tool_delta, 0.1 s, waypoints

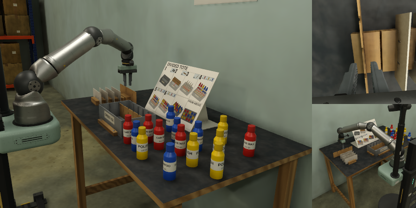R -175 379 1725, 0 100 0, -88 0 -47, 22. Base. Camera 482, 0 28 96, 100 -1 0

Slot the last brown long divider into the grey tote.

R500500538499500499500
